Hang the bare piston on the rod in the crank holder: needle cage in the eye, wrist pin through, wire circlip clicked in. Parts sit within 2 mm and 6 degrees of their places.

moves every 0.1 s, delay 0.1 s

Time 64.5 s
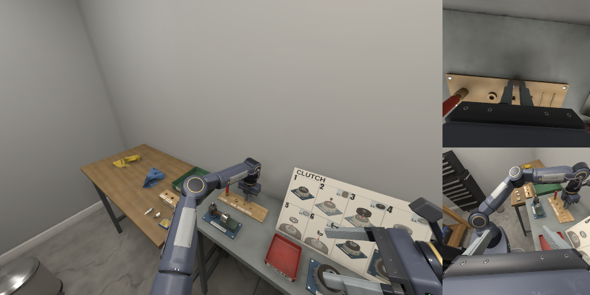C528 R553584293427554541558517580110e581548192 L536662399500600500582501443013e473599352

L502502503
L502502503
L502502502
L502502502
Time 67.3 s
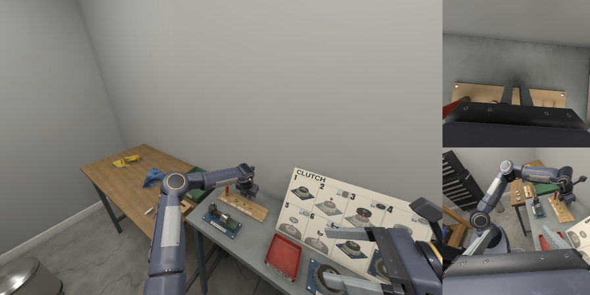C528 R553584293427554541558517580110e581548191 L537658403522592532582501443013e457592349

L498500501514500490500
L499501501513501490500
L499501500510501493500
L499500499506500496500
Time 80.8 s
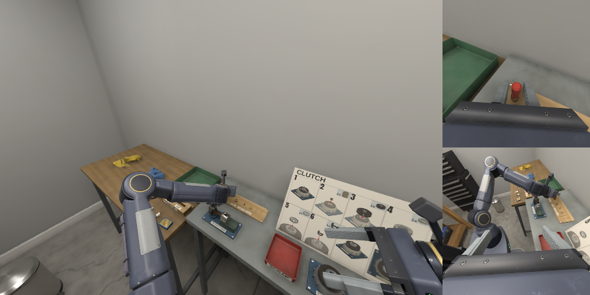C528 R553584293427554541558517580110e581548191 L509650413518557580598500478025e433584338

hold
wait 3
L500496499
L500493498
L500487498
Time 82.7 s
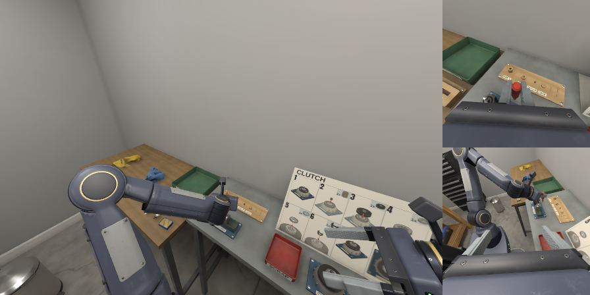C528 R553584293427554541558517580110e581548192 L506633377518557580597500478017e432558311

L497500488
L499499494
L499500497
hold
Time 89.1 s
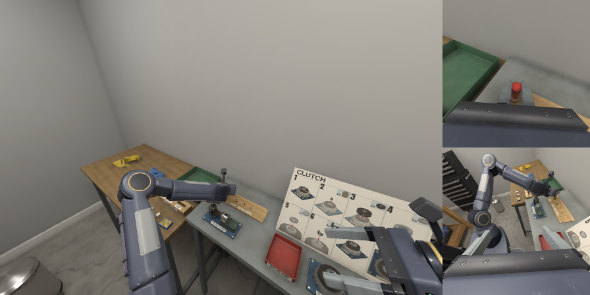C528 R553584293427554541558517580110e581548192 L508648413518557580598500478017e434581336

L500503499
L500503499
L500503499
L500502499
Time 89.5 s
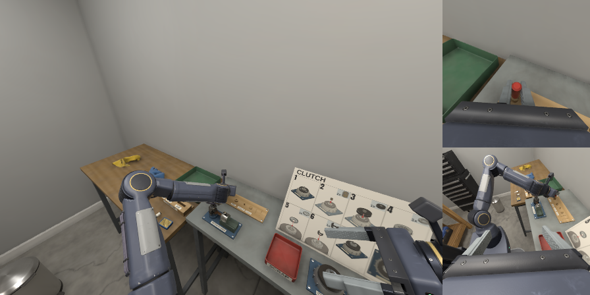C528 R553584293427554541558517580110e581548191 L509650414518557580598500478017e434582337

hold
hold
hold
L500499499500500500533
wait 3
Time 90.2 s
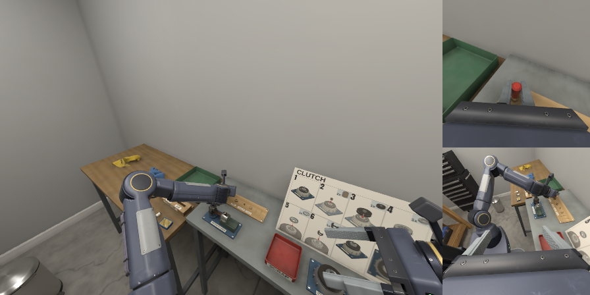C528 R553584293427554541558517580110e581548191 L509650414518557580598500478017e434582337

hold
hold
hold
hold
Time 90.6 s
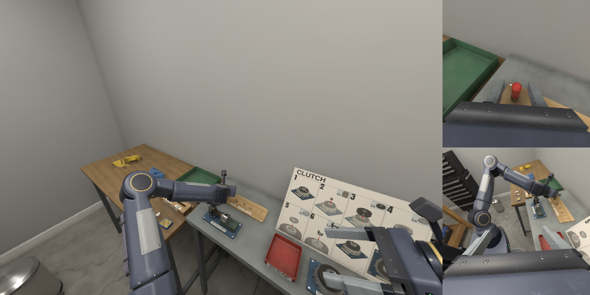C528 R553584293427554541558517580110e581548191 L509650414518557580598500478050e434582337

L499498498
L499496495
L498492491
L497489486
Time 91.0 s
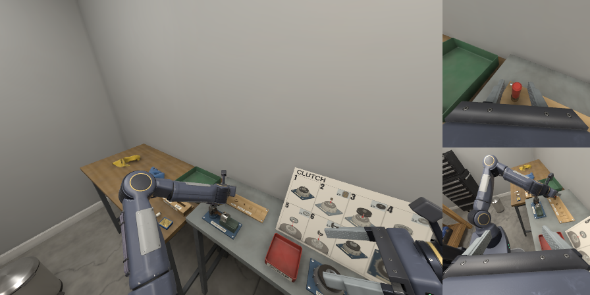C528 R553584293427554541558517580110e581548191 L508649413518557580598500478050e434582337

L496485482
L496483478
L496483474
L496482469e495480479
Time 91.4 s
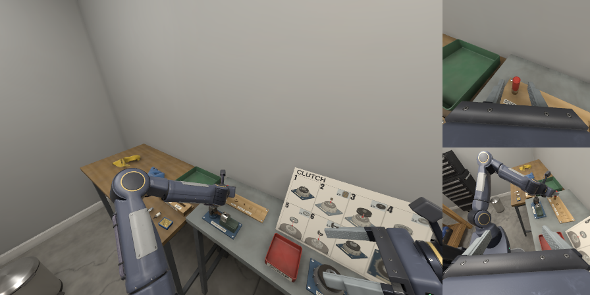C528 R553584293427554541558517580110e581548191 L507644406518557580598500478050e432575331

L497481466
L497480464
L497479463
L497479464
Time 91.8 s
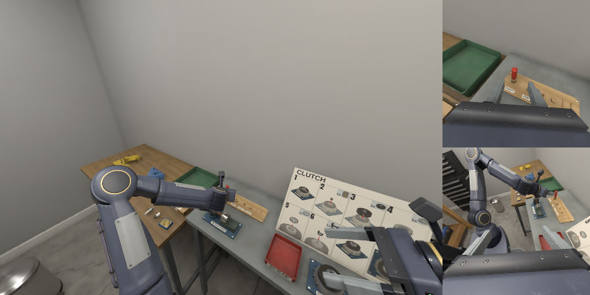C528 R553584293427554541558517580110e581548192 L506636392518557580598500478050e431565320

L497479464
L497480465
L498484470
L499488478
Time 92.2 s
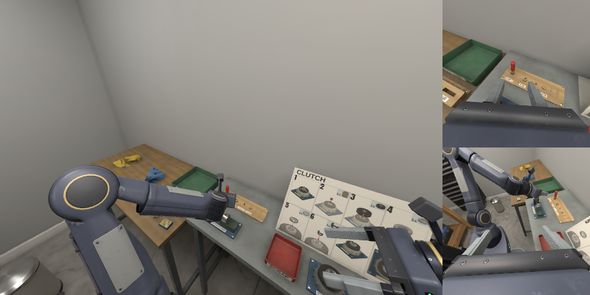C528 R553584293427554541558517580110e581548192 L504627377518557580598500478050e435551300

L499494488
L499498495
hold
hold
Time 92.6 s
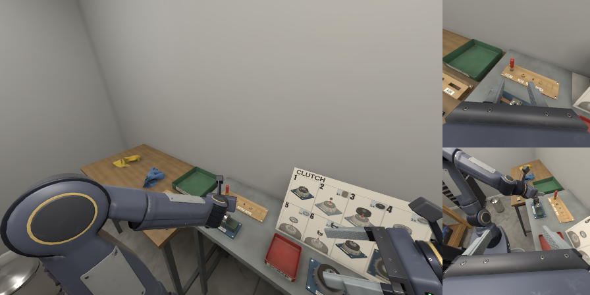C528 R553584293427554541558517580110e580548192 L504624371518557580598500478050e443544286

hold
hold
hold
hold
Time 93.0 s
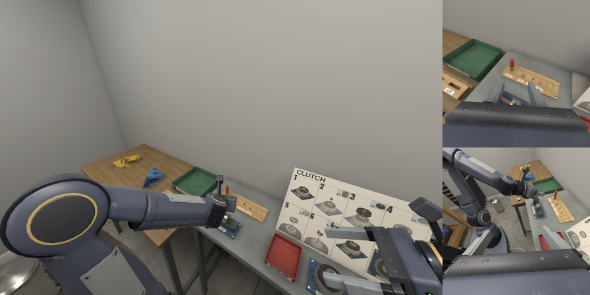C528 R553584293427554541558517580110e581548192 L504624371518557580598500478050e443544286

hold
hold
hold
hold
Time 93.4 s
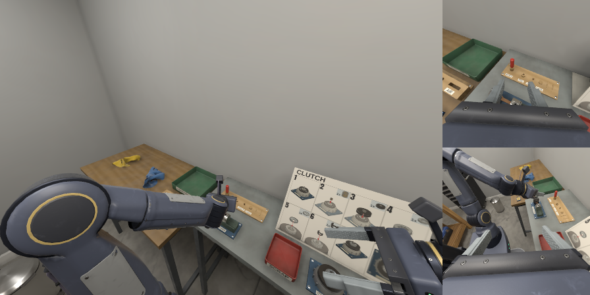C528 R553584293427554541558517580110e581548192 L504624371518557580598500478050e443544286

done
